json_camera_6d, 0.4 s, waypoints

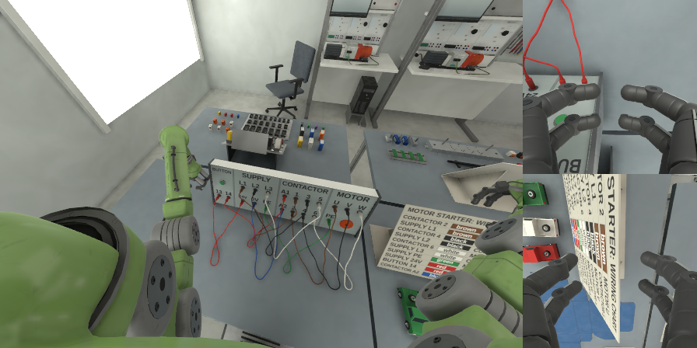R 719 126 547, 0 64 77, 24 -75 62, 70, tips 19 -43 147, 18 42 147, -18 43 147, -18 -43 147. L -280 47 752, 0 64 77, -97 -19 16, 20, tips 18 18 130, 18 -18 131, -18 -17 130, -18 18 130. Base. Head 14 50. Camera 1664, 0 -64 -77
{"right": {"position": [0.719, 0.126, 0.547], "rotation": [-0.971, -0.181, 0.155, 0.238, -0.747, 0.620], "gripper": 0.070, "thumb": [0.019, -0.043, 0.147], "index": [0.018, 0.042, 0.147], "middle": [-0.018, 0.043, 0.147], "ring": [-0.018, -0.043, 0.147]}, "left": {"position": [-0.280, 0.047, 0.752], "rotation": [-0.254, 0.744, -0.618, -0.967, -0.194, 0.164], "gripper": 0.020, "thumb": [0.018, 0.018, 0.130], "index": [0.018, -0.018, 0.131], "middle": [-0.018, -0.017, 0.130], "ring": [-0.018, 0.018, 0.130]}, "base": [0.000, 0.000, 0.000], "head": [0.252, 0.875]}

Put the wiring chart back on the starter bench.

{"right": {"position": [0.721, 0.172, 0.602], "rotation": [-0.969, -0.189, 0.160, 0.247, -0.746, 0.619], "gripper": 0.070, "thumb": [0.019, -0.043, 0.147], "index": [0.018, 0.042, 0.147], "middle": [-0.018, 0.043, 0.147], "ring": [-0.018, -0.043, 0.147]}, "left": {"position": [-0.280, 0.047, 0.752], "rotation": [-0.254, 0.744, -0.618, -0.967, -0.194, 0.164], "gripper": 0.020, "thumb": [0.018, 0.018, 0.130], "index": [0.018, -0.018, 0.130], "middle": [-0.018, -0.018, 0.130], "ring": [-0.018, 0.018, 0.130]}, "base": [0.000, 0.000, 0.000], "head": [0.252, 0.875]}
